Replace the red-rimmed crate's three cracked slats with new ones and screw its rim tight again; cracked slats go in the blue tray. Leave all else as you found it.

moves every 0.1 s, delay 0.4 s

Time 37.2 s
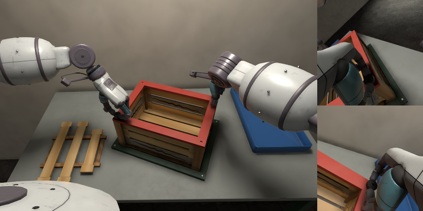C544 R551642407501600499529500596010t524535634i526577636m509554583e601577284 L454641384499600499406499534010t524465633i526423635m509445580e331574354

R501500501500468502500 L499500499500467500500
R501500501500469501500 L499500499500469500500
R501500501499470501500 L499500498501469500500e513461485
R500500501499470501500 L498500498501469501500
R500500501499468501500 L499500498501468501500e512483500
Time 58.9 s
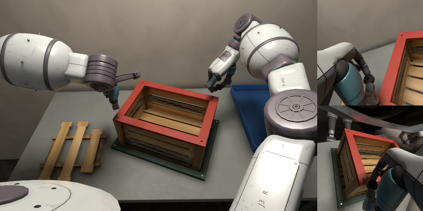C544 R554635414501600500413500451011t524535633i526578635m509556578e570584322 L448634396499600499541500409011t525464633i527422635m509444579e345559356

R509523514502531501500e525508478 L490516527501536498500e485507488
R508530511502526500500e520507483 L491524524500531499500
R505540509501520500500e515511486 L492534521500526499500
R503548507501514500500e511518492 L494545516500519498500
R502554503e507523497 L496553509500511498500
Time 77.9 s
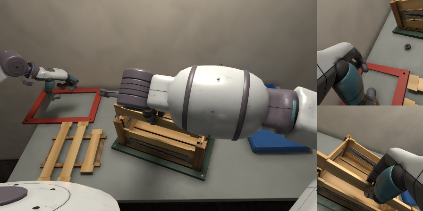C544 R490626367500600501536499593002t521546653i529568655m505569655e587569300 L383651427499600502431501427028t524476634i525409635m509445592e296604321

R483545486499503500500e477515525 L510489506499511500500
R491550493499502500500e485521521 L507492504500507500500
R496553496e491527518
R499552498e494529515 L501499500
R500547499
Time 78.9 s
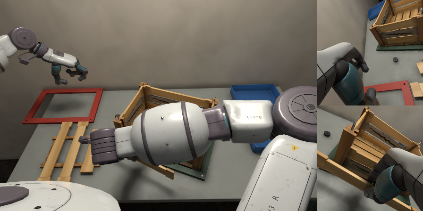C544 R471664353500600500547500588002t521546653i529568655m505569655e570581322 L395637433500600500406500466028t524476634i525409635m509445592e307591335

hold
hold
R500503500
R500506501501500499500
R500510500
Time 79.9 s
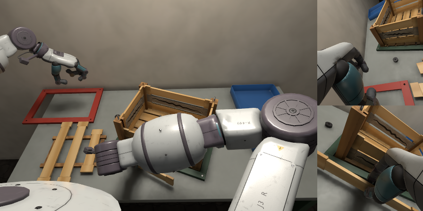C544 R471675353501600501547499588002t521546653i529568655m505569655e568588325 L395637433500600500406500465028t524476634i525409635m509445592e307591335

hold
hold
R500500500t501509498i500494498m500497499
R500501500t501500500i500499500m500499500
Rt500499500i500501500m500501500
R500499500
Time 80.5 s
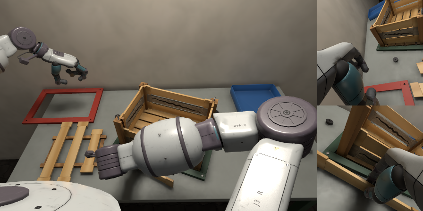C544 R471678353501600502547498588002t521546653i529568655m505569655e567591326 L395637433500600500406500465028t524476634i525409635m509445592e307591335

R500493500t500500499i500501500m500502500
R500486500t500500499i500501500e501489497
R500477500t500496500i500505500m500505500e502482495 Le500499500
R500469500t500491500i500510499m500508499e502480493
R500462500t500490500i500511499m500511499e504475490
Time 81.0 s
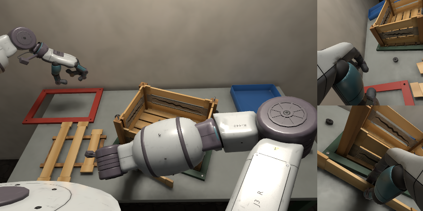C544 R471678353501600502547498588006t521543654i529570655m505570655e567591326 L395637433500600500406500465028t524476634i525409635m509445592e307591335

R501457501t500489500i501511500m500511500
R503460502500499500500t500494500
R507462507
R517471513499497500500e520487479
R524478519499496500500e527491475
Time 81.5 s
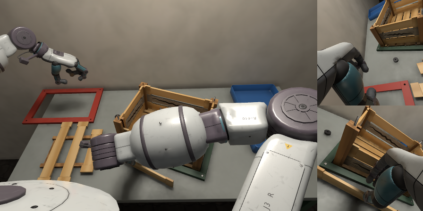C544 R471663353501600502547498588025t521535653i529580654m505580654e568582323 L395637433500600500406500465028t524476634i525409635m509445592e306591335

R524486519499496500500
R520493516500497500500
R520497516500496500500
R523499519500496500500
R523505518500496501500e518509484
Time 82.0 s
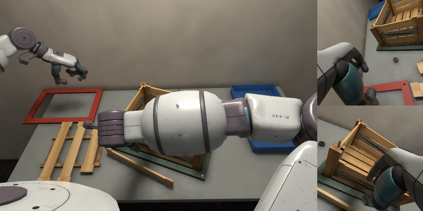C544 R477648358501600501544498590035t521530653i530585655m505586655e577573313 L395637433500600500406500465028t524476634i525409635m509445592e306591335

R518513514500497501500
R510516508
R504515503
R500509501
hold
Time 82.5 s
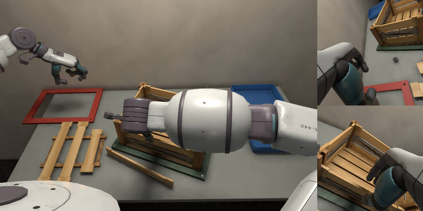C544 R489646367501600500537499593035t521530653i530585655m505586655e587577304 L395637433500600500406500465028t524476634i525409635m509445592e306591335

hold
R500500499
R500501499t500503500i500498500m500498500
R500505500t500506500i500495500m500495500
R500509500500499500500i500494500m500495500
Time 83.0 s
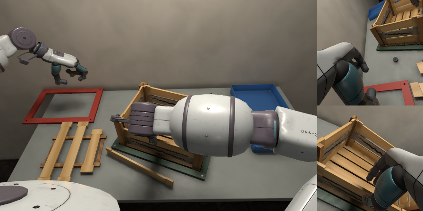C544 R491652369500600501536499593035t521530653i530585655m505586655e589581303 L395637433500600500406500465028t524476634i525409635m509445592e306591335

R500515500t500505500i500494500m500494500
R501518500t500504500i500494500m500494500e499508503
R501517500t500504500i500494500m500494500
R500512500t500504500i500494500m500494500
R499506500t500504500i500494500m500494500
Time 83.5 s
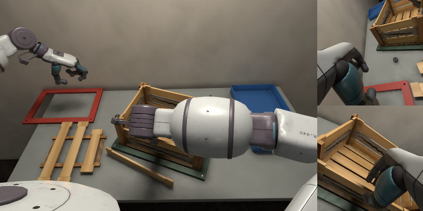C544 R491655369500600501535499593025t521535653i530580655m505581655e589582303 L395637433500600500406500465028t524476634i525409635m509445592e306591335

Rt500504500i500494500m500494500
R500500500t500504500i500494500m500494500
Rt500504500i500494499m500494499
Rt500505500i500499499m501499499
Rt501506498i500494498m501497498
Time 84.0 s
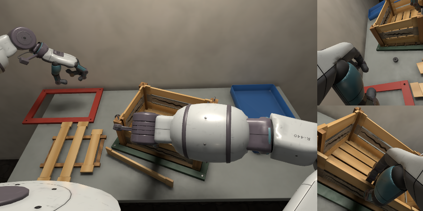C544 R491661369500600501535499594010t521541653i530571655m505572655e589586305 L395637433500600500406500465028t524476634i525409635m509445592e306592335

Rt501512496i499490497m501495498
Rt502517494i499486495m500492497
hold
R500499499t502517494i499486495m500492497
R500493499
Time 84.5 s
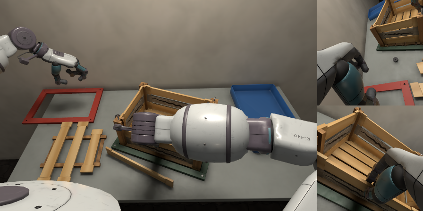C544 R491661369500600501535499594004t521544654i530569655m506569655e590586305 L395637433500600500406500465028t524476634i525409635m509445592e306592335

R500486499m501493497
R500475500e499485495
R500468500e500481493
R500463500e498477492
R500462500
R500462500
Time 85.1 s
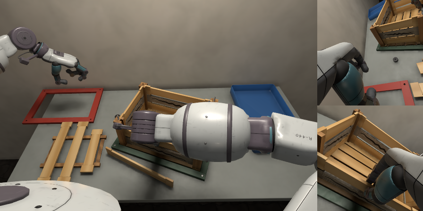C544 R492659369500600501535499594002t521544653i529567655m505567655e590585304 L395637433500600500406500465028t524476634i525409635m509445592e307592335

R500463500
R500463500e498481492
R502464500e498481491
R508470498499499500500e505487486
R517479496499498500500
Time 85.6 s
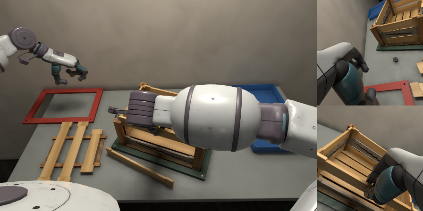C544 R492640369500600501535499593002t521544653i529567655m506567655e589574300 L395637433500600500406500465028t524476634i525409635m509445592e306591335

R530489494500496500500
R542496491500495500500e533513461
R550500488500494500500e537518452
R553500487500494500500e536519447
R554500488500494500500e535524445
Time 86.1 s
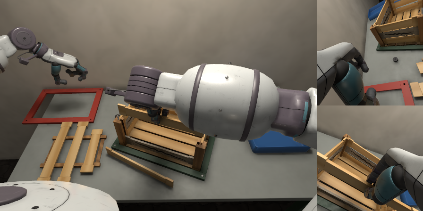C544 R493625368500600500534500594002t521544653i529567655m506567655e591568293 L394637433500600500406500465028t524476634i525409635m509445592e306591335

R554499488500494500500e530524445
R554500488499494500500e525523446
R554500488500494500500e521522445
R554500488500494500500e518523446
R554500487500494500500e514523448
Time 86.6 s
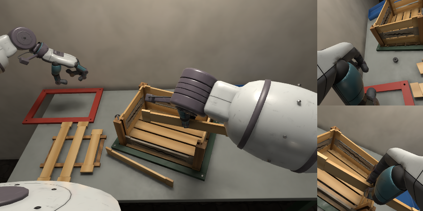C544 R520623361500600501524499597002t521544653i529567655m506567655e608577268 L395637433500600500406500465028t524476634i525409635m509445592e306591335

R554499488500494500500e510520451
R554500488500494500500
R554501488500494500500
R554504488499494500500
R551511489499494500500
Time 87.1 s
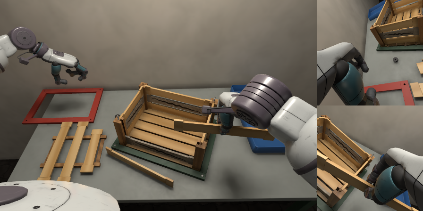C544 R548623354500600500513500599002t521544653i529567655m506567655e618589240 L395637433500600500406500465028t524476634i525409635m509445592e306591335

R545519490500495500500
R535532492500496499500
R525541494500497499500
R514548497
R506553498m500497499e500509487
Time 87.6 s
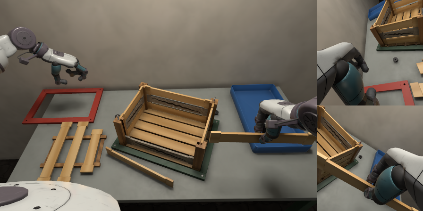C544 R576625347500600500502500600002t521544653i529567655m506567655e620600218 L395637433500600500406500465028t524476634i525409635m509445592e306591335

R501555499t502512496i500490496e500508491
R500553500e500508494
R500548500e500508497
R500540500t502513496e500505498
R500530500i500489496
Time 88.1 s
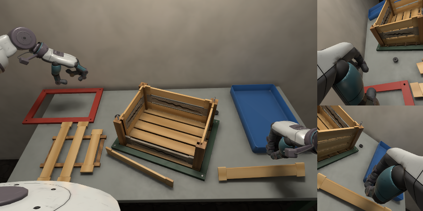C544 R587647344500600499497501600000t521550651i529563654m506562652e619607208 L395637433500600500406500465028t524476634i525409635m509445592e306591335

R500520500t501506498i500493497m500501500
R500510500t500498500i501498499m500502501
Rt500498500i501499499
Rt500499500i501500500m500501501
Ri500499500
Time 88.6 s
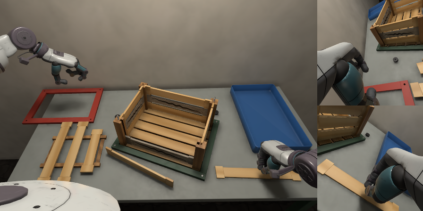C544 R588670344501600500497500600000t521551652i529564654m506561653e619610207 L395637433500600500406500465028t524476634i525409635m509445592e306591335

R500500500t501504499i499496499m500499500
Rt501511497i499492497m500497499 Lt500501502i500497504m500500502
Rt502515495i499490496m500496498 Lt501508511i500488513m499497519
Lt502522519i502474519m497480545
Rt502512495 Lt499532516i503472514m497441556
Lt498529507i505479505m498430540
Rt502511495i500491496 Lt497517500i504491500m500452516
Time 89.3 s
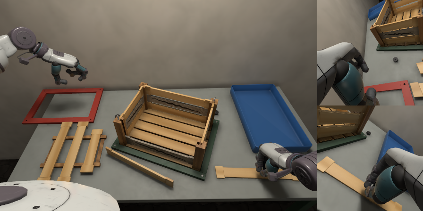C544 R588672344501600500497500600000t521549652i530563654m506562653e619610207 L395637433500600500406500465029t524476634i524408636m509445593e306591335

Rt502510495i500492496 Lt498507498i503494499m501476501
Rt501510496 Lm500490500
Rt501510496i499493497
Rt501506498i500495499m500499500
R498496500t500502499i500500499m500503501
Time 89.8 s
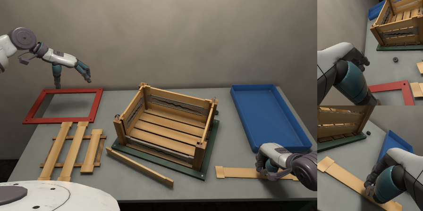C544 R588672344501600500497500600000t521551651i530563654m506561653e619610207 L395637433500600500406500465115t523512653i529374654m506380655e306591335

R495491501t500490501i501512502m500513502
R490480503500501500500t499479501i502523502m499521502
R485469504500502500500t499478502i500523502m500519501
R480460505500503500500t500486501i499514500m500513500
R477455505500503500500i498505499
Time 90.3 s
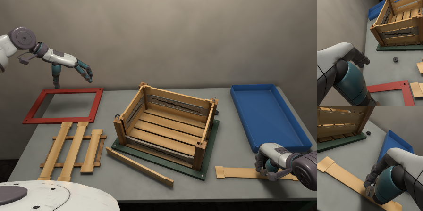C544 R587672344501600500497500600000t521550651i532563654m506561653e619610207 L395637433500600500406500465119t522514652i530370654m506370655e306591335

R473455506500503500500t501499501
R471456508500503500500i499500500e501484525 Le500500500
R465462509499504500500t501501501i499499500e501481530
R460467510500504500500e499482536
R455476510500505500500e497482541
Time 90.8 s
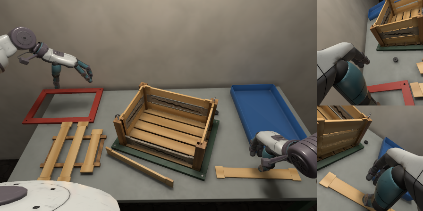C544 R580658346500600500501500600036t520529652i531587656m506584654e619608212 L395637433500600500406500465119t522514651i530370654m506370655e306591335

R452482511500506500500t500501500i500499500e496481544
R450489512500506500500e493479548
R448495512500506500500
R448499512500506500500
R448500512500506500500e484483556
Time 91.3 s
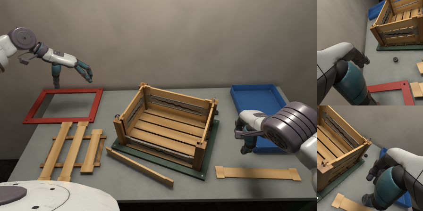C544 R563638350500600500507500600036t521529653i530587655m506585654e620599228 L395637433500600500406500465119t522514651i530370654m506370655e307591335

R448503512500505500500e481483556
R448505512500505500500e478484556
R449510511500506500500e474487557
R450515511500506500500e471489556
R453522511500505500500e470494553
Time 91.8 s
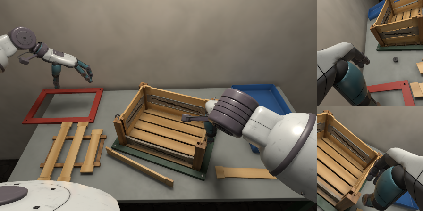C544 R533634358501600500520500598035t521530653i530586655m506585654e615589255 L395637433500600500406500465119t522514651i530370654m506370655e307591335

R458529510500505500500
R462535508500504500500
R466538507500504500500
R474539506e479517532
R484537504501502500500e486516520 Le500500500
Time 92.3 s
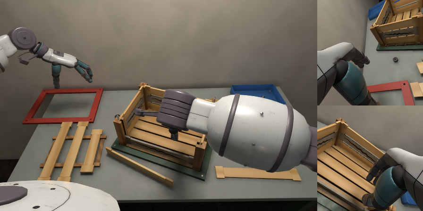C544 R507640365501600500530500595035t521530653i530586655m506585654e602583285 L395637433500600500406500465119t522514651i530370654m506370655e307591335

R493529501e494515511
R498521499e498511505
R500511499
R500504500
hold
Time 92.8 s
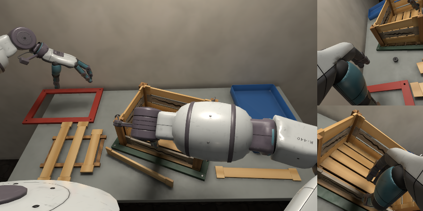C544 R493657369501600500535500594035t521530653i530586655m506585654e591590305 L395637433500600500406500465119t522514651i530370654m506370655e307591335

hold
hold
hold
hold
R500504500t500502500i500497500m500499500 L500502496500501500500t500492502i500501501m500501500
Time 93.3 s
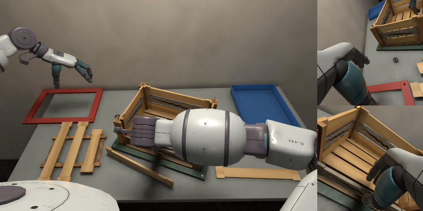C544 R491665369501600500536499593035t521530653i530586655m506585654e590593306 L395637433500600500406500465119t522514651i530370654m506370655e306591335

R500509500t500505500i500493500m500495500 L501504491t500489502i500505501m500505500
R500515499500500501500t500505500 L502508483500503500500t500487502i500508501m500508500
R500517499t500505500i500493499m500495500 L503511476500505500500t500488500i500509500m500510500
R500517499t500504500i500493499m500495500 L504516468500506500500t500489500i500510500m500511500
R500512499t500504500i500494500m500495500 L504518463500506500500t500490500i500510500m500511500
R500506499t500505500i500496500m500495500 L504518462499507500500t500491500i500510500m500511500
Rt500505500i500495500m500495500 L504515465499507500500t500490500i500510500m500511500
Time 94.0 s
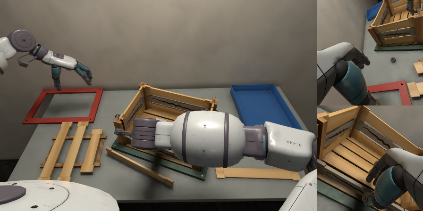C544 R491668369500600501536499593027t521534653i530580655m506582654e590595306 L395639429500600500405500467108t522504654i530376655m506374654e305592333

Rt500505500i500495500m500495500 L504512473499505499500t500490500i500511500m500511500
Rt500505500i500495500m500495500 L503510480499503499500t500498500i500511500m500511500
Rt500505500i500495500m500495500 L502509482499503500500t500498500i500505500m500505500
Rt500503500i500500499m500495500 L502509480500504500500t500499500i500504500m500504500
Rt500500499m500495500 L503512474500505500500m500502500
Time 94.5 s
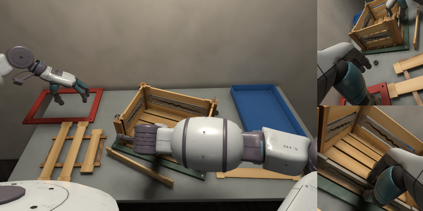C544 R491673368500600500536500593013t522540653i530572655m506574655e590599307 L397647411499600501402499479076t522488654i530392655m506391655e298600325

Rt500508498i500494498m500498499 L504515467499506500500t500500499m500501500
Rt501515495i499489497m501497497 L505518463499507500500t500494499i500505499m500503499
Rt502520494i499486496m501495497 L505518462500507500500t499500500i500501500m500501500
R500494500m501494497e499494500 L504519466500506500500t500499500i500499500
R500487500e499489499 L503520473499505500500
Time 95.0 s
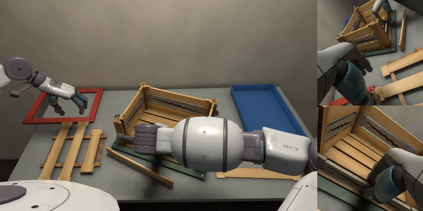C544 R491673369500600501536500593005t521543654i530569654m505569655e591599307 L398653400500600501401500486061t522483654i530402655m506402655e294605319

R499476500e500482497 L502523483
R500467501 L501523491499502499500
R500463500 L500519496
R500462500499500500500 L499514498
R501463500e501478493 L500506500
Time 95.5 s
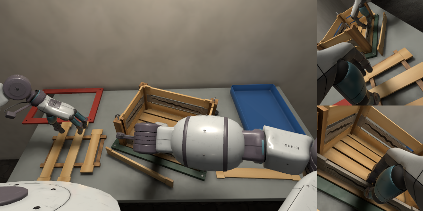C544 R491671368500600501536500593003t521545653i530568655m506569655e591597307 L399663382499600501400499497058t522481653i530403654m506403655e290614311

R501463501e499476493
R500463500e499480494
R500463500e499481494
R500463500e499479493 L500500500
R501464501
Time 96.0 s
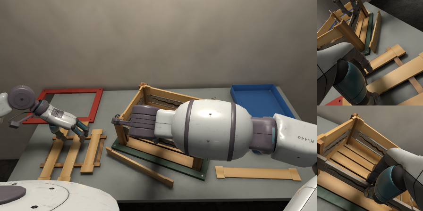C544 R491655369500600500536500593003t521545653i530568655m506569654e591587304 L400671380500600500400500498058t522481653i530403654m506403655e290615309

R502466502
R505469503500501500500
R514478507500504500500
R524487512500507500500e506494489
R535495518500511500500
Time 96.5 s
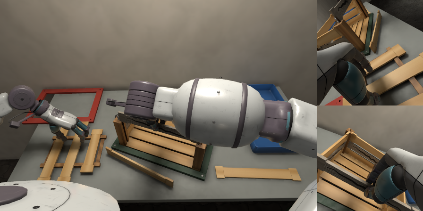C544 R492634369500600500536500593002t521545653i530568655m506569654e590576300 L400671380500600500400500498058t522481653i530403654m506403655e290616309

R544499522500514500500
R548501524500515500500
R549501525500515499500e510504489
R549500525500515499500e507502491
R549500524500515499500e507503492
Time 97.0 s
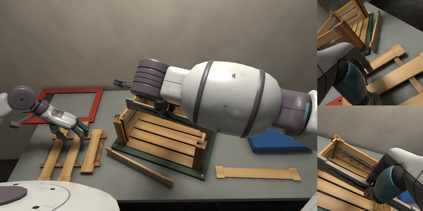C544 R501623373499600500545500589002t521545653i530568655m506569654e593573295 L400671380500600500400500498058t522481653i530403654m506403655e290616309

R549501524500515499500e505504495
R549501525500515499500e503504498
R549501526501515499500e502504499
R549500526501515499500e501503500
R549501525501515499500e500504502
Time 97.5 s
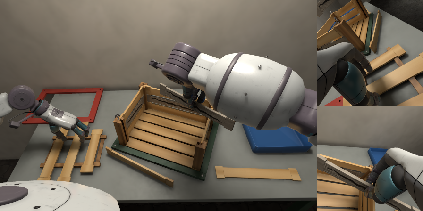C544 R527624385499600499567501574002t521545653i530568655m506569654e597576290 L400671380500600500400500498058t522481653i530403654m506403655e290616309

R549500525501515499500e498502504
R549502525500515499500e496502507
R548505524500515499500e495505510
R547510524501515499500e495506510
R546517524501514499500
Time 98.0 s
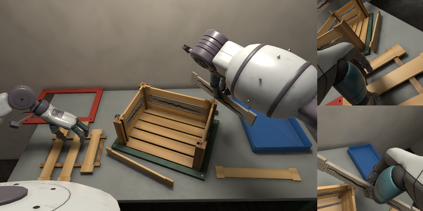C544 R551624396499600499583501556002t521545653i530568655m506569654e598578289 L400671380500600500400500498058t522481653i530403654m506403655e290616309

R543524523501513499500
R540530521500513499500
R536537519500511499500e493517515
R532541517501510498500e493517515
R530543516501509498500
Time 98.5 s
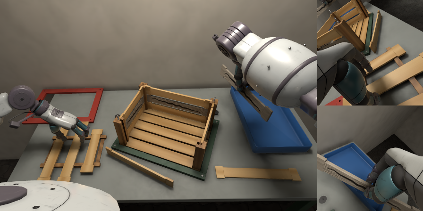C544 R579628409498600499596502529002t521545653i530568655m506569654e596581294 L400671380500600500400500498058t522481653i530403654m506403655e290616309

R527543515501509499500
R521543511501507499500
R514540508501504499500e496520509
R506530505501502499500e497512505
R501519502
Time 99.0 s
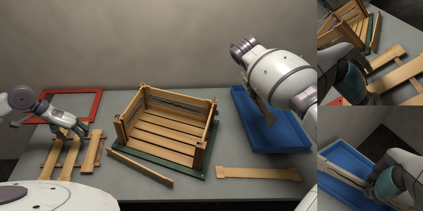C544 R598647418499600499600501509002t521545653i530568655m506569654e593590302 L400671380500600500400500498058t522481653i530403654m506403655e290615309

R499508500
R499504499500500500500
hold
Rt503518494
R500500500 L500501500
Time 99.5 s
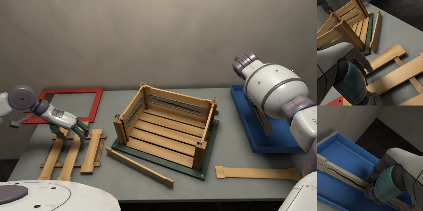C544 R605664422500600500600500501002t521545653i530568655m506569654e591599306 L400671380500600500400500498058t522481653i530403654m506403655e290615309

R500503500 L499505500
R500508499501500499500 L499511500
R499515498502500498500 L499518500
R499519498502500498500 L499521500
R499519498502501498500 L499519500500499500500
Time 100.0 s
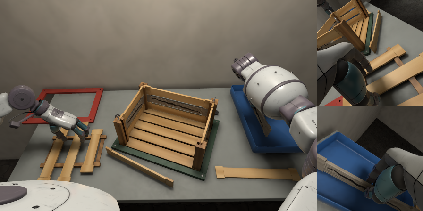C544 R605665421500600500600500501003t521545653i530568655m506568654e591600306 L400672380500600500400500498058t522481653i530403654m506403655e290615309

R499518498 L499515499
R498514498501500499500e501503499
R500509500
R500503500 L500500500m500499500
L500501500
